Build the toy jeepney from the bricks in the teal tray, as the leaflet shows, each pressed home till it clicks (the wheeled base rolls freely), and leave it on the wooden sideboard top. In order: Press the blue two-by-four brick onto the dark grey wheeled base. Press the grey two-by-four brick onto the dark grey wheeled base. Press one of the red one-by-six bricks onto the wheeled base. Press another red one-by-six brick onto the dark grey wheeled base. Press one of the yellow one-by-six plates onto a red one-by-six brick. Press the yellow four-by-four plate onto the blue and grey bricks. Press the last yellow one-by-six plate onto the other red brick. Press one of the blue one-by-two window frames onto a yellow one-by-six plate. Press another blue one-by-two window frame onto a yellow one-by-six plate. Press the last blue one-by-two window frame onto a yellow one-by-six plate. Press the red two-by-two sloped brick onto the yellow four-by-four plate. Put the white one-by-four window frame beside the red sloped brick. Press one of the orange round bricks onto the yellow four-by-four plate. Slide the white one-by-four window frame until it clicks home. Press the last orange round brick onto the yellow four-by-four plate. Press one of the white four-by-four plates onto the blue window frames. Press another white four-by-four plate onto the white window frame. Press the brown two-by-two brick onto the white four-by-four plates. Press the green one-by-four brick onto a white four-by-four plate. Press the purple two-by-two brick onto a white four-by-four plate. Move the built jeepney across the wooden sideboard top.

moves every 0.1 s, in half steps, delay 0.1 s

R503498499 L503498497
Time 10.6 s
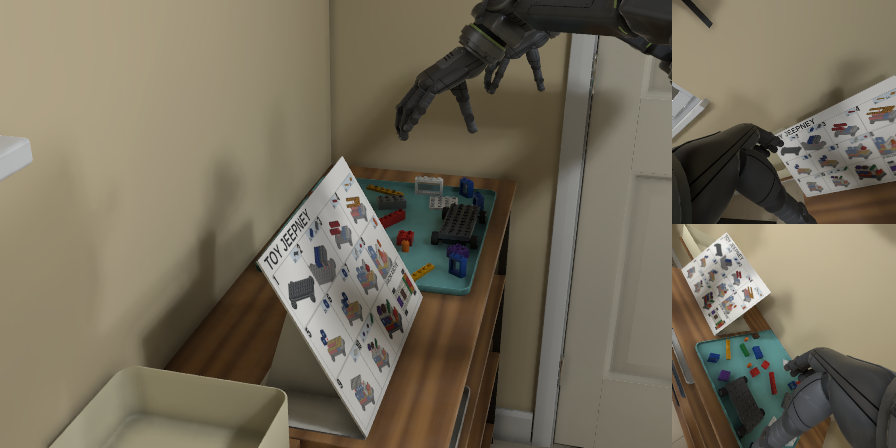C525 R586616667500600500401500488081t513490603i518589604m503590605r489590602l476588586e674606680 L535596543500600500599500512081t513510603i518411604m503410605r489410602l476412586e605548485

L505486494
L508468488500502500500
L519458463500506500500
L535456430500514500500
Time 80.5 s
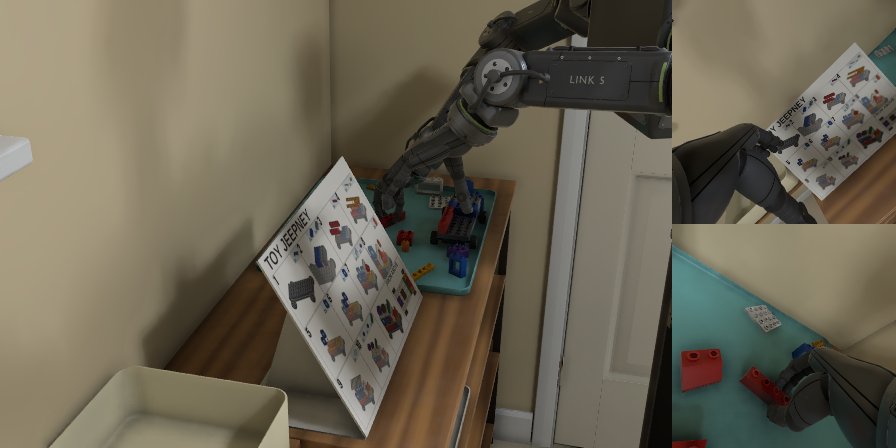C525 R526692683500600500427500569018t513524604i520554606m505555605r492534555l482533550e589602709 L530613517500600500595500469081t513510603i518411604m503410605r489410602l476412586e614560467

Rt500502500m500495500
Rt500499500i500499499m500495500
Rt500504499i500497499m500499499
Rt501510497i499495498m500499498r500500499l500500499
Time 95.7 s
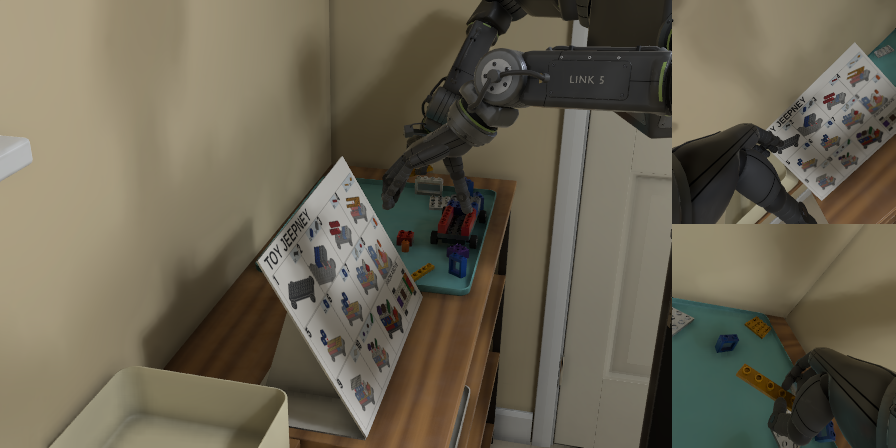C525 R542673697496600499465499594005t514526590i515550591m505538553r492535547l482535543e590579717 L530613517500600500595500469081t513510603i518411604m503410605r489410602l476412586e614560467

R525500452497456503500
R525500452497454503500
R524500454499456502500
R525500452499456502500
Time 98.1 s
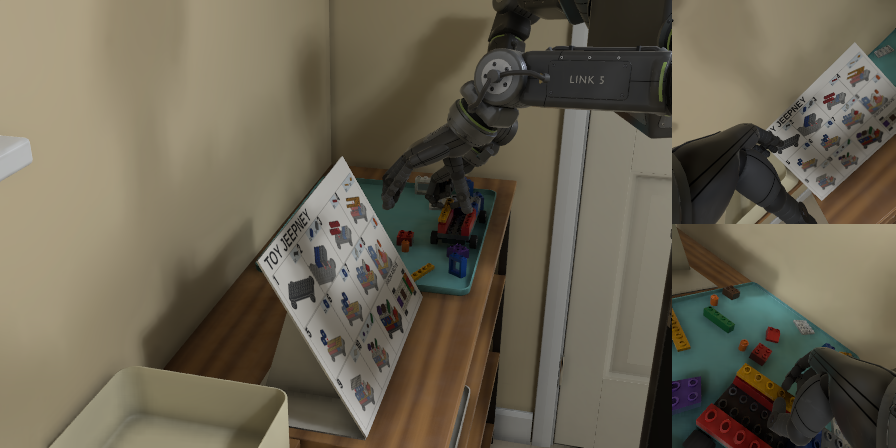C525 R555681669504598482404508527005t515526590i515550591m505538553r492536547l482535543e596582718 L530613517500600500595500469081t513510603i518411604m503410605r489410602l476412586e614560467

R502502501492500494500
R502504501
hold
R502502501
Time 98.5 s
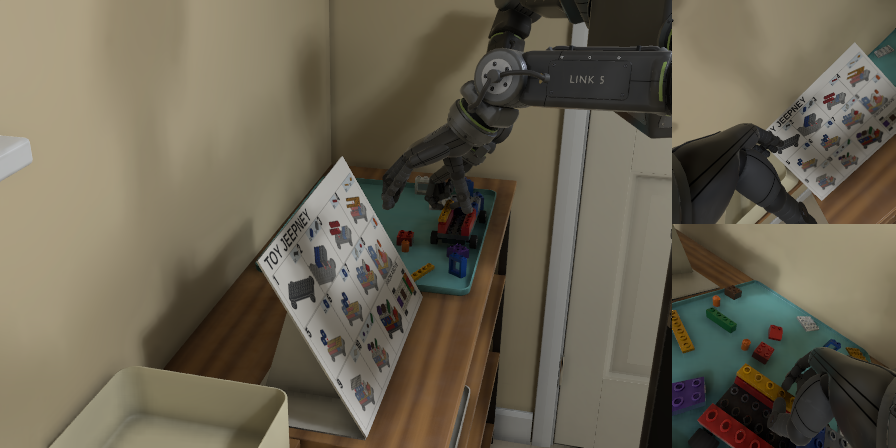C525 R555682669507597477404513526005t515526590i515550591m505538553r492536547l482535543e597581719 L530613517500600500595500469081t513510603i518411604m503410605r489410602l476412586e614560467

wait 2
R503500499
R503502499
R502504501
R500504500
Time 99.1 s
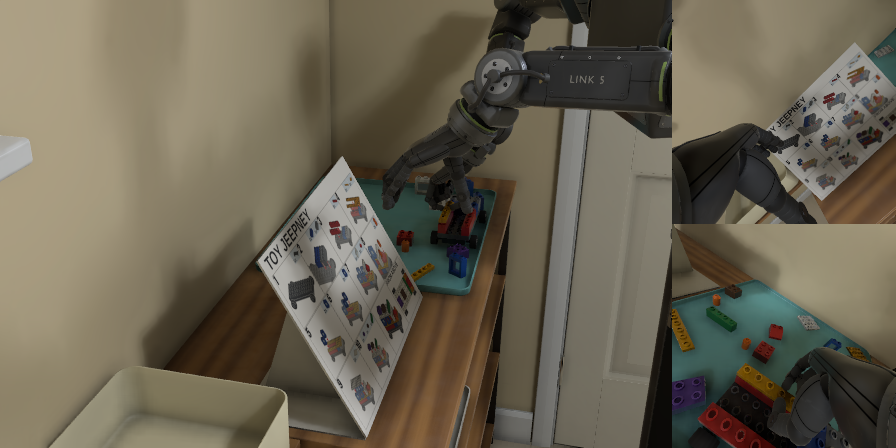C525 R555683669507597477404513526005t515526590i515550591m505538553r492536547l482535543e597582718 L530613517500600500595500469081t513510603i518411604m503410605r489410602l476412586e614560467

hold
hold
R502502501
hold
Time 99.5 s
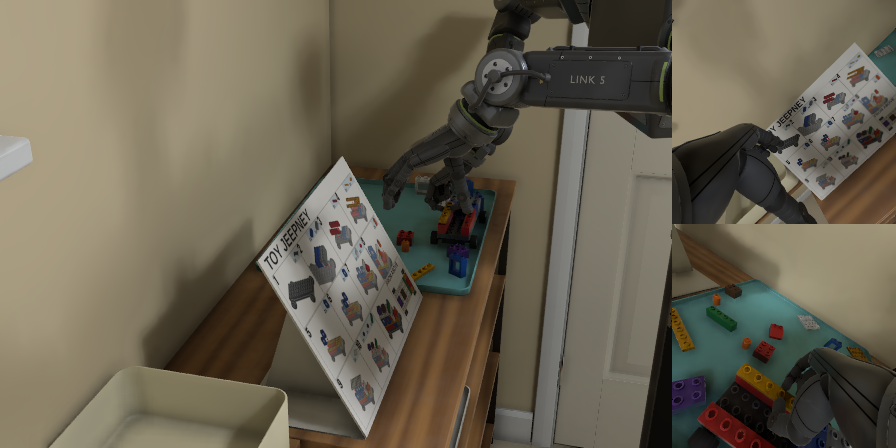C525 R555683669507597477404513526006t515525590i515550591m505538553r492536547l482535543e596582718 L530613517500600500595500469081t513510603i518411604m503410605r489410602l476412586e614560467

hold
hold
hold
R502500501t500504499
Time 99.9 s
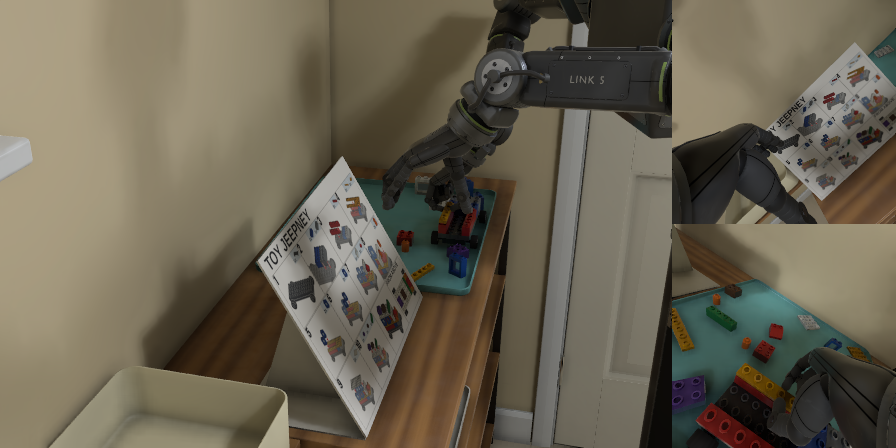C525 R555683669507597477404513526006t515525590i515550591m505538553r492536547l482535543e596582718 L530613517500600500595500469081t513510603i518411604m503410605r489410602l476412586e614560467

R502498501t500501500i500499500
R502496501t500499500i500501500
R500494500t500498500
R501486498502500501500t500497500i500503500
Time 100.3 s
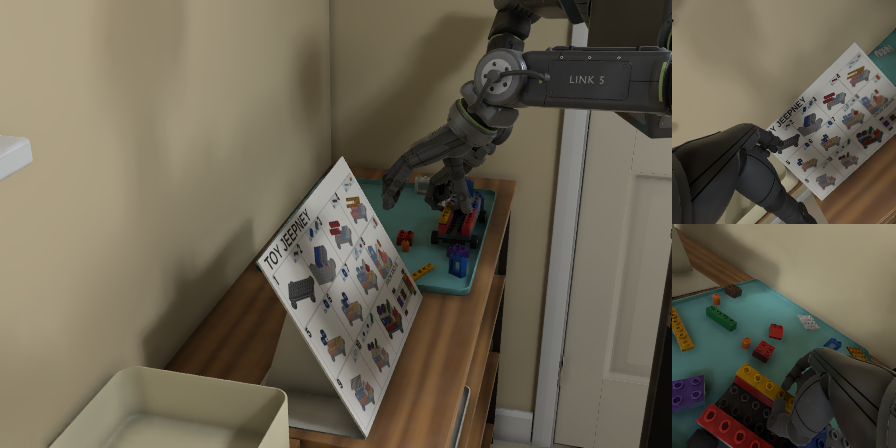C525 R555683669507597477404513526006t515525590i515550591m505538553r492536547l482535543e596582718 L530613517500600500595500469081t513510603i518411604m503410605r489410602l476412586e614560467

R502480496505500503500t499496500i499506500m500499503r500499502l500499501
R503480495515498505500t499498500i499506500m500499506r500498503l500499502
R502486490523498508500m500499506r500498505l500499505
R500492485525498507500m500500505r500500504
